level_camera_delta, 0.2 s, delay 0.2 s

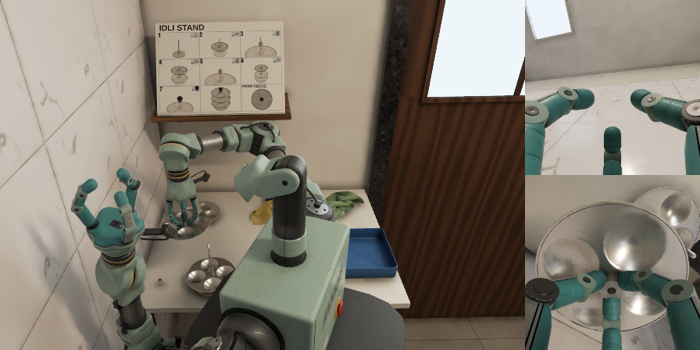R -246 759 1023, 0 100 0, 19 0 -98, 15, tips 0 -16 145, 12 7 145, -15 7 146. L -241 349 558, 19 -96 -22, 34 -15 93, 40, tips 0 28 146, 24 -14 147, -24 -14 146. Base. Camera 959, -1 51 86, 100 2 0

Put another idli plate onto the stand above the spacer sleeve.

R567504446500502500486t500515492i483493490m519486488 L501500500500500500501t500500501i500500500m500500500 B500500500
